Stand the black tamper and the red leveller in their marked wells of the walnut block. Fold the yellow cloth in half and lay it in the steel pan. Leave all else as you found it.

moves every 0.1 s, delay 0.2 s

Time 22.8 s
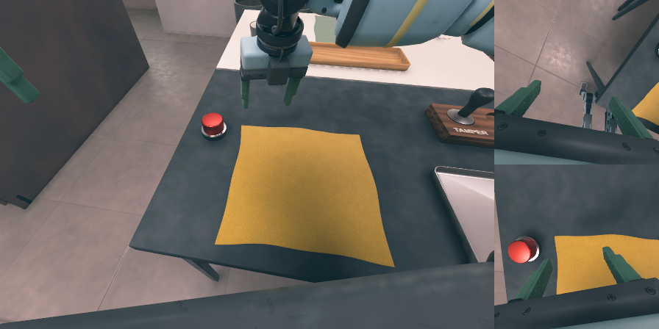C554 R504568343496599517599501517082e578517306 L414537306500600500599500511110e369510250

R450505497503492501500
R458505497502493500500
R468504498501495500503
R482502499501497500500
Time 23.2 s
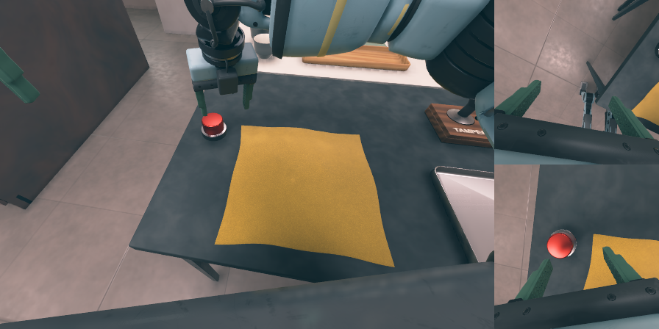C554 R483570341494598519596500529082e560519307 L414537306500600500599500511110e369510250

hold
hold
hold
hold
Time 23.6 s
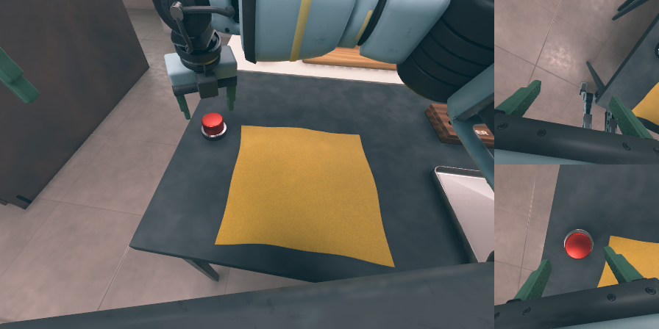C554 R479571341494598520595500531085e555519307 L414537306500600500599500511110e369510250

hold
R500507503
R500515506
R500524509
R500528509
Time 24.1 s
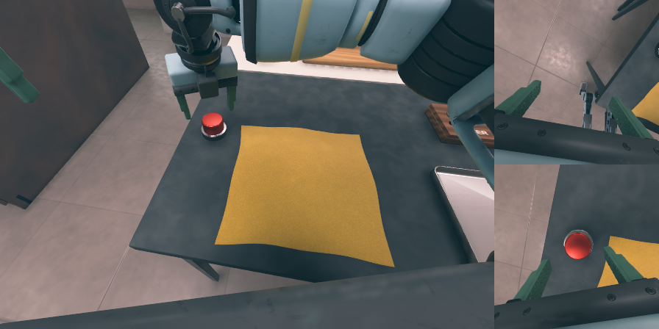C554 R479573342494598520595500531085e555521308 L414537306500600500599500511110e369510250

R499523507
R499515504e499503500
Re498500500
R500502500
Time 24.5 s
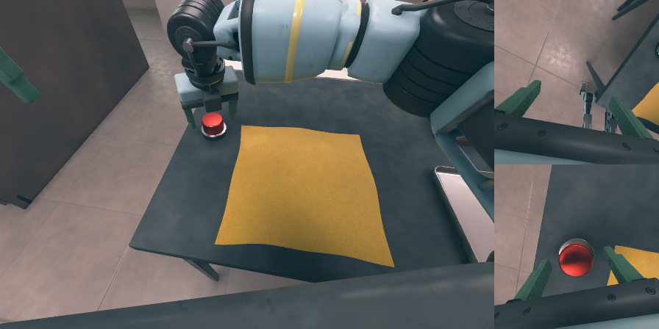C554 R478583345494598520595500531085e554526308 L414537306500600500599500511110e369510249

R500500500
R500501500500500500460
R500499500500500500460
R500499500500500500462
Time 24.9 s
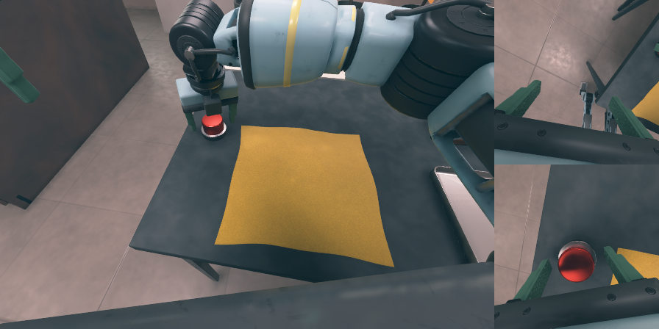C554 R478584345494598520595500531085e554526308 L414537306500600500599500511110e369510250

hold
hold
hold
hold
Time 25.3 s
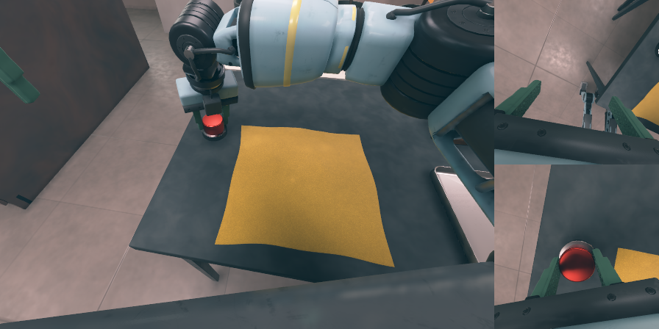C554 R478584345494598520595500531050e554526308 L414537306500600500599500511110e369510250

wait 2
R501491500
R505482500500501500500
R518474500500503500500
R534473500500505500500
R545478501500507500500
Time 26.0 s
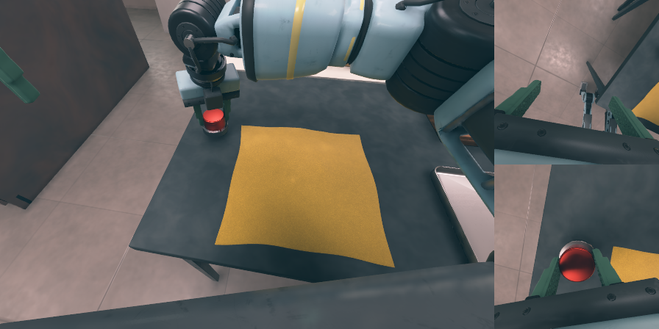C554 R482578345494598520596500529050e557523308 L414537306500600500599500511110e369510249

R550485501500508500500
R552490500500509500500
R552489501500509500500e544493491 L500500500
R552489501500509500500e543493488
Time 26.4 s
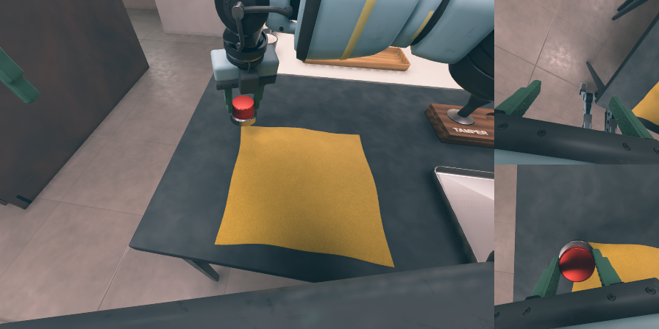C554 R503571346496598521598500518050e577519306 L414537306500600500599500511110e369510249

R552490501500508500500e542495486
R552490500499508500500
R552489500499509500500
R552489501500509500500
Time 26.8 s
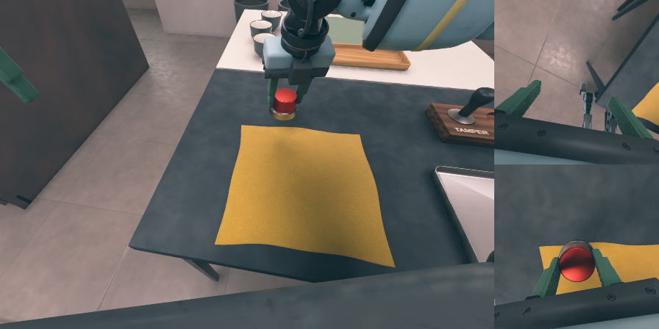C554 R526566346499598521600500505050e595517300 L414536306500600500599500511110e369509249

R552489501500509499500
R552489501500508500500e533499478
R551489500500508500500e531499477
R551490500500509500500e528502478
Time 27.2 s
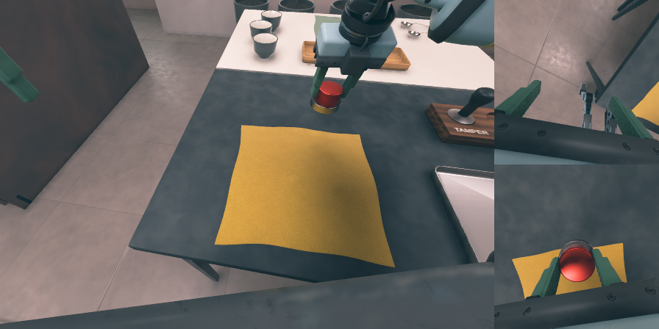C554 R549562346501598521600500492050e611517292 L414536306500600500599500511110e369509249

R552490501500509499500e526504478
R552489501500509499500e523504479
R552490501500509500500e521504479
R551490501500508500500e519503479
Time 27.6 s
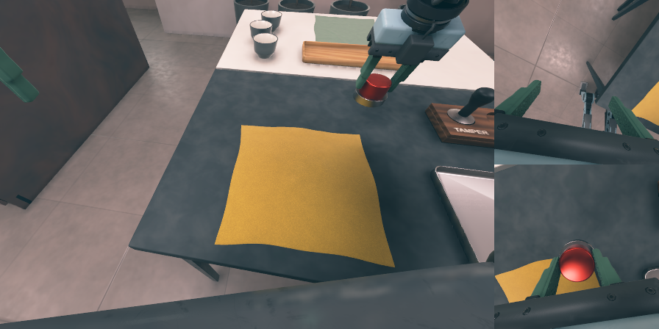C554 R572558347505598520598500478050e622519282 L414536306500600500599500511110e369509249

R552489500500508500500e517503480
R552489500500509500500e515503481
R552489501500509500500e512503484
R551490501500508499500e510504486
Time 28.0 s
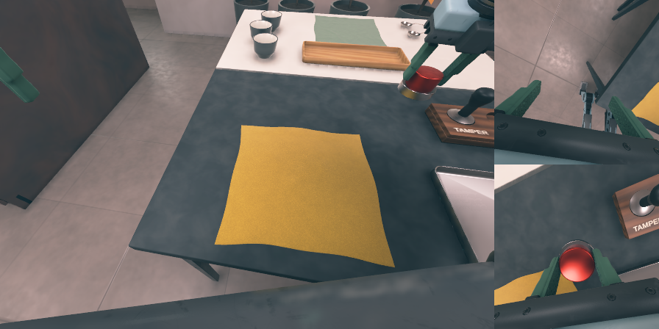C554 R595554347507598519594500466050e630521273 L414536306500600500599500511110e369509249

R551489500500508499500e508502488
R551489500500509500500e507501488
R551489500501509500500e505499492
R551490501501509500500e503499495
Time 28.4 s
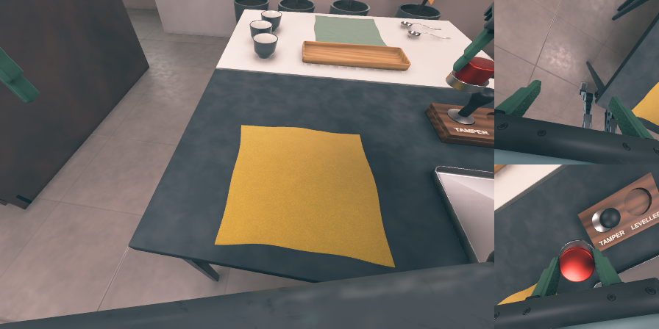C554 R617550347509598518589500454050e634522268 L414536306500600500599500511110e369509249

R552490501500509500500e500498499
R552489501500508499500e498496502
R550492500500508499500e497495503
R546502501500508500500
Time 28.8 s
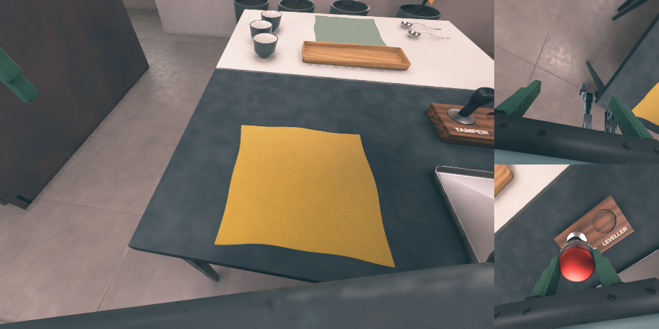C554 R640546347511598517582500443050e634521267 L414536306500600500599500511110e369509249

R540515501500507500500
R527529501500504499500
R513538501501502499500
R504542501
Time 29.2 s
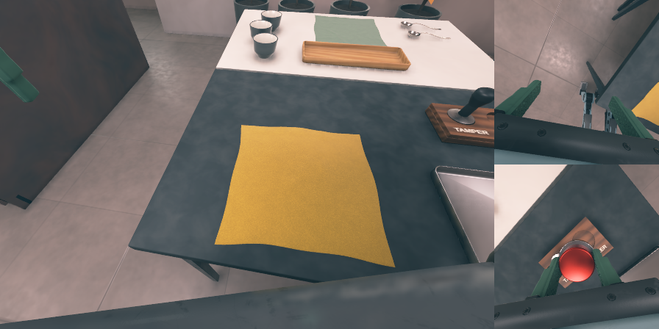C554 R658552347513598515576500435050e634522268 L414536306500600500599500511110e369509249

R500540500
R499531500
R499521500
R500510500
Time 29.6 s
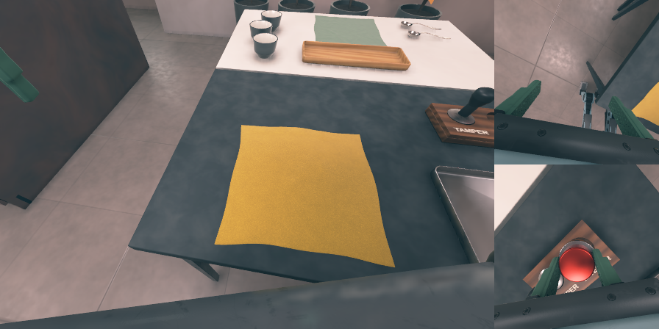C554 R659570348514598516576500435050e637529264 L414536306500600500599500511110e369509249

hold
R499498500
hold
hold
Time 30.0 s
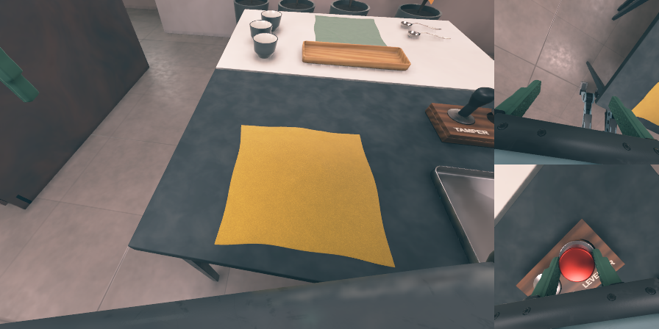C554 R659573348513598516576500435050e637530264 L414536306500600500599500511110e369509249

R500500498
R500502497
R500503497
R500504498
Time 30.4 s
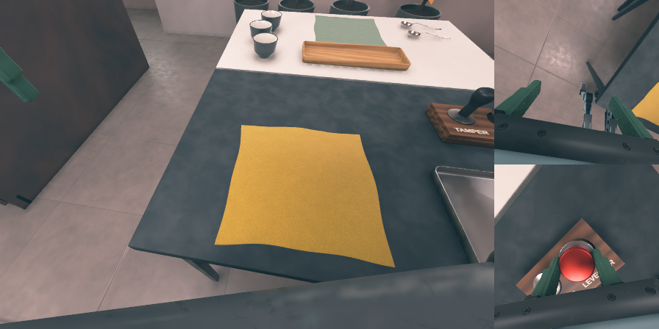C554 R659573347513598516576500434050e638530263 L414536306500600500599500511110e369509249

R500504499
R500504499
R500504500
R500505500
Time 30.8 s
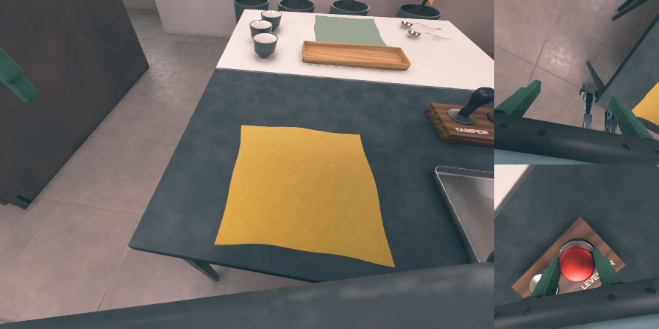C554 R659576347513598516576500435050e638531263 L414536306500600500599500511110e369509249

R499505500
R499504499
R500503499
R500502500
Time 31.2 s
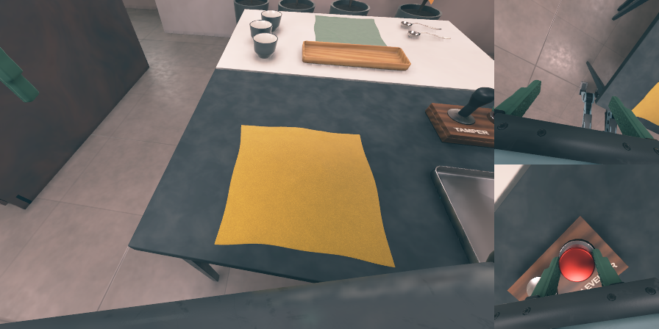C554 R659578347513598516576500435050e638532262 L414536306500600500599500511110e369509249

R500499500
hold
hold
hold
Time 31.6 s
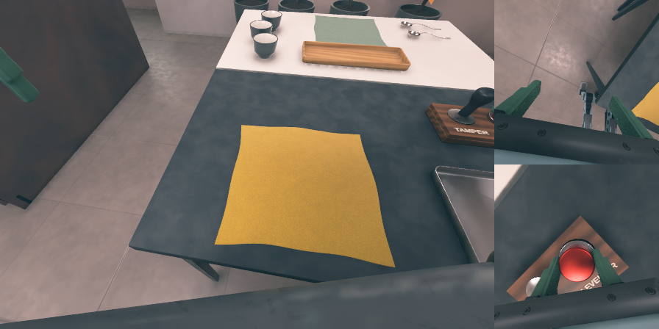C554 R659578347513598516576500435050e638532262 L414536306500600500599500511110e369509249

hold
hold
R500500500500500500526
hold
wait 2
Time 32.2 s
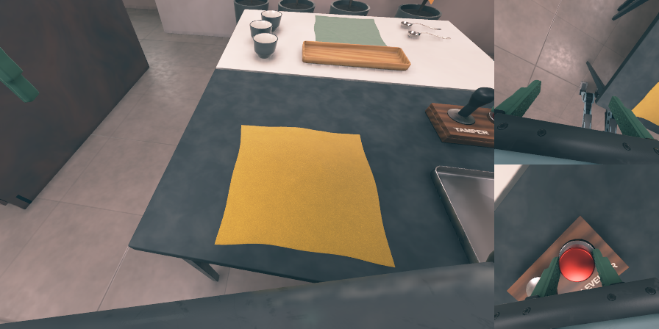C554 R659578347513598516576500435064e638532263 L414536306500600500599500511110e369509250

hold
hold
R500491499 L511505501500495500496
R500480499 L523511501500489500488
R498467499500501500500 L535517502500484500500
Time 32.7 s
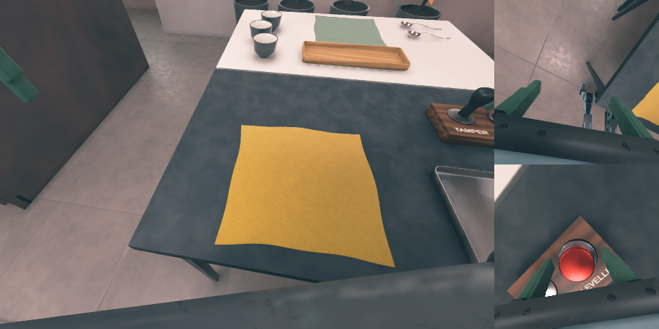C554 R659578347513598516576500435076e638531263 L415537306500600501599500512108e370509250

R494458498499502500497 L542520503500481500493e515494519
R483459493499505501500 L546522503500479500500e519492522
R471467487499508502497 L547521503500478500492e521492523
R462482482499511502500 L547522503500478499500e524494525
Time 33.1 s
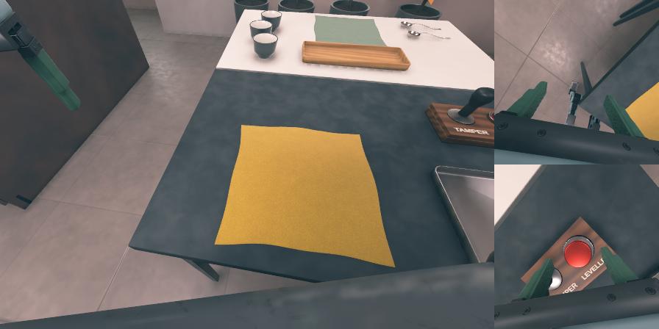C554 R657563346513598515574500433073e637527264 L431544307499600500593500537091e376507258

R456496480499513503500 L547522503500478499492e526495525
R453506479498513503500 L546522504500478500500e529495525
R453509479498513503495 L546521504500478500492e532496525
R453509479498513504500 L547522504501478499500e534497524
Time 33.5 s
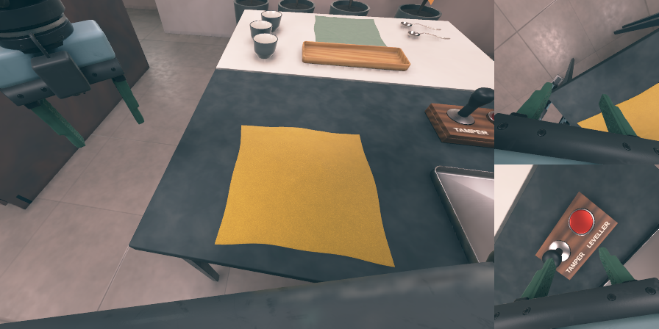C554 R640556338513598512561502421070e640528259 L451554309500600500576500565075e388504270

R453509479498513504497 L547522503501478499493e536498523
R453510480498513503500 L546522503500478500500e538500522
R452510480498513503497 L546522503500478500492e540501520
R452510479498513504500 L546522503500479500500e542502518
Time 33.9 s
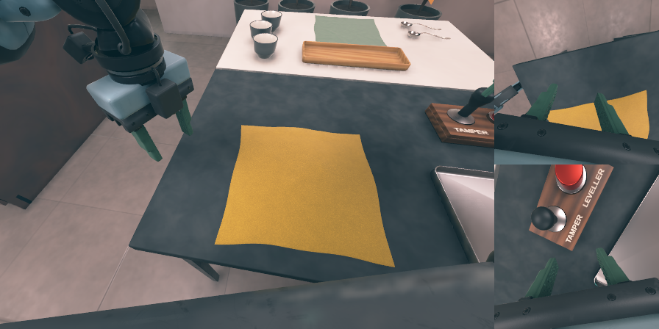C554 R619560329511599508545503411062e641529257 L472564310500600500550500586060e404504280

R452510479499513504497 L544520503500480499496e541503515
R452509479499513504500 L537517503501483499500
R452509479498513504497 L528513502501487500500
R452509479498513504500 L515507501500493500500
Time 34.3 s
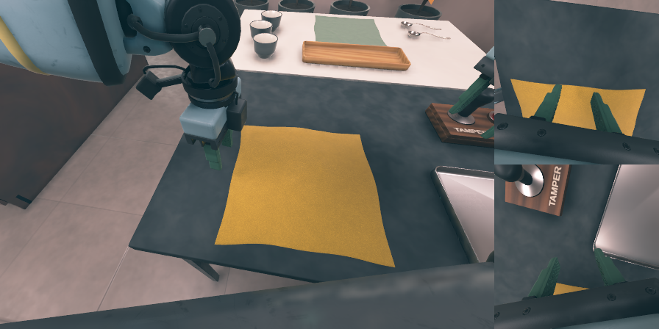C554 R599563320508600505527503404056e639528259 L491573311500600500521501598048e422505287

R452509480498513503497e491491516
R452509480498513503500
R452509480499513503500
R455511480499513504500
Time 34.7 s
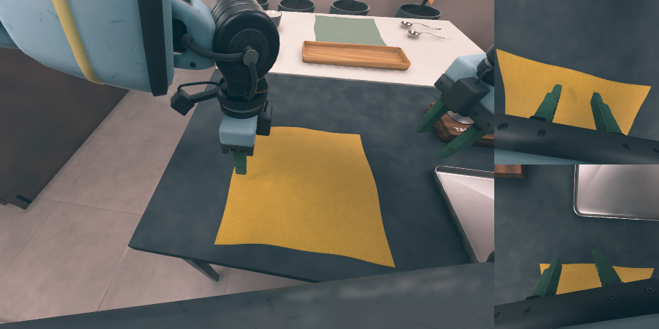C554 R578567312504600502507502400050e636526266 L497576312500600500512500599048e426505288

R461512483499511503500
R475515489499507502500
R490516496499503501497
R498510499
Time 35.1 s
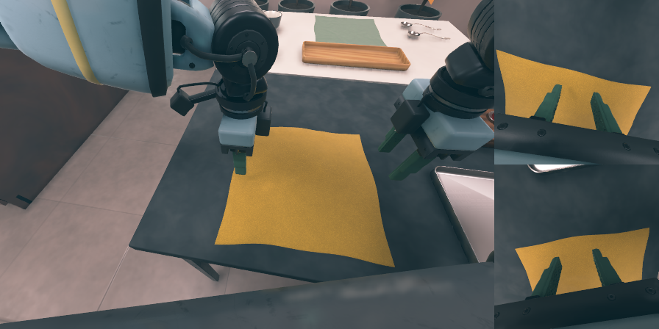C554 R560572304501600501490501401050e630525275 L497576312500600500512500599048e425505288

hold
R500500500
hold
hold
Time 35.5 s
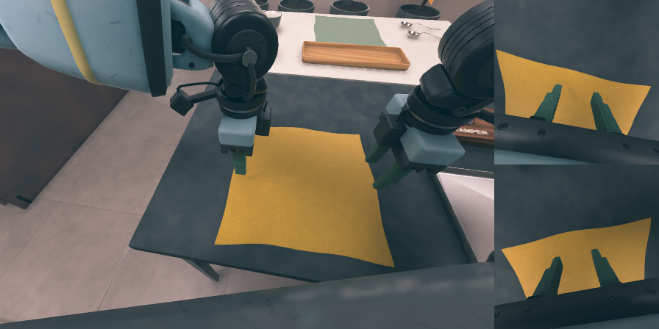C554 R559576303500600500488500401047e630526275 L497576312500600500513500599048e425505288

hold
R502507501 L500508499500499500500
R503516501e503503497 L500516497
R504524501500499500500 L499523496500499500500
R503526500 L500526496
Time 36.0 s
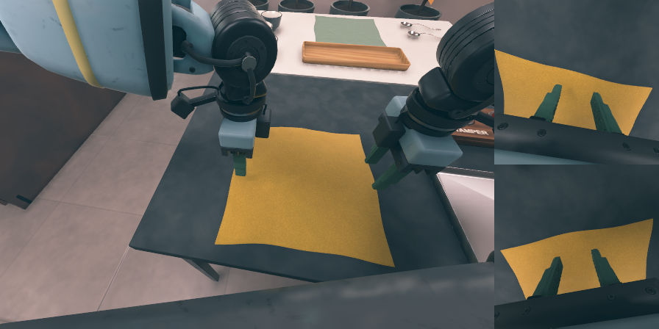C554 R559579303500600500488500401047e631526275 L497579311500600500512500599048e425507289

R502521500 L500521498
R501512500 L500513499
R500505500
hold
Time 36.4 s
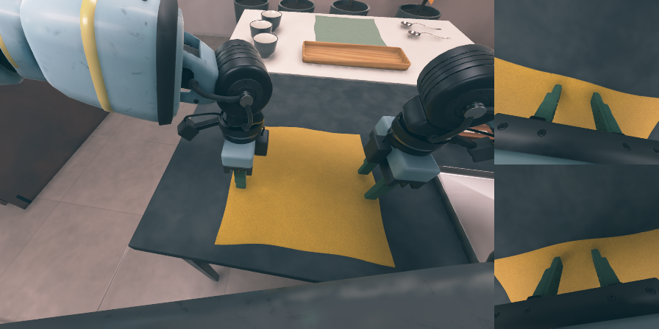C554 R560588303500600500489500401047e631530274 L497587311500600500511500599048e426511290

L500503500
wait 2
R500502500
R500503500
R500504501
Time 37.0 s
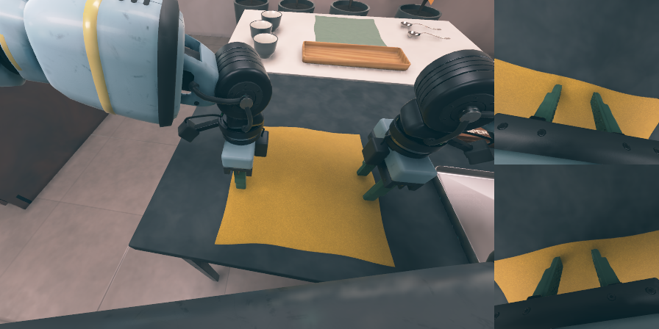C554 R560588303500600500489500401047e631530274 L497587311500600500511500599048e426511290

R500504501
R500504500 L500504500
R500505501
hold
hold
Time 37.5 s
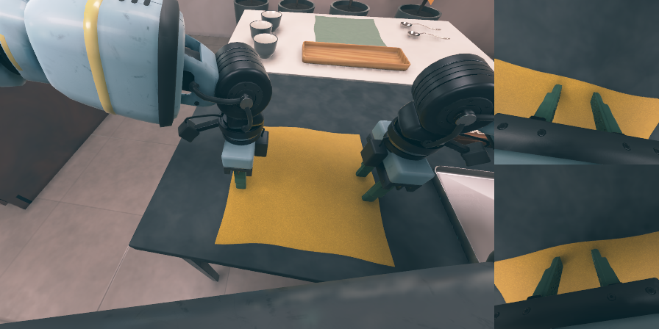C554 R560589304500600500489500401047e631530275 L497587311500600500511500599048e426511291

hold
R500504500500499501500 L500504500500499500500
R500504500500499501490 L500503500500499500490
R500503500500500500490 L500504500499500500490
R500504501500501500490 L500504500500501500490
L500503500
